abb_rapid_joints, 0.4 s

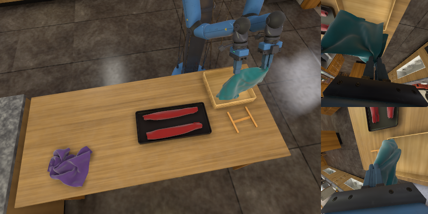R joints -31 12 118 -16 -102 -68, 526 -24 325, 53 0 -85, -85 -3 -53, 2. L joints -14 9 126 -7 -105 9, 528 133 333, 51 -1 -86, 2 100 0, 11. Torso joints 837. Base. Camera 1036 -519 1121, -44 7 -90, 19 98 -2
T_ROB_R: MoveAbsJ [-30.6,12.4,118.3,-16.3,-101.8,-68.4], vmax, fine, tool0;
T_ROB_R: g_MoveTo 1.9;
T_ROB_L: MoveAbsJ [-13.6,8.7,126.0,-6.8,-104.5,9.3], vmax, fine, tool0;
T_ROB_L: g_MoveTo 11.0;
Set_torso [837.3];
Set_base [0.0,0.0,0.0];

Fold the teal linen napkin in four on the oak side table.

T_ROB_R: MoveAbsJ [-30.2,16.9,120.6,-18.7,-103.7,-71.4], vmax, fine, tool0;
T_ROB_R: g_MoveTo 2.9;
T_ROB_L: MoveAbsJ [-13.8,13.2,128.8,-8.3,-105.5,8.0], vmax, fine, tool0;
T_ROB_L: g_MoveTo 7.9;
Set_base [-0.1,0.1,0.0];
